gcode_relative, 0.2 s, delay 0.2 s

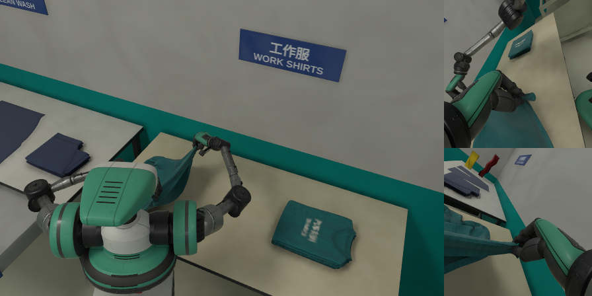R 698 -230 1034, 37 30 -88, 69 55 47, 0, tips 14 37 125, 22 52 126, 2 50 127, -13 48 122, -28 49 109. L 358 -48 1031, 0 -17 -99, -1 99 -17, 0, tips 15 -40 125, 22 -51 126, 5 -49 125, -12 -47 122, -28 -49 110. Base. Camera -841 -266 2336, 76 -5 -65, -5 -100 2

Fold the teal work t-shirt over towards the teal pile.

M100 (base) -22.3 -40.7 0.0
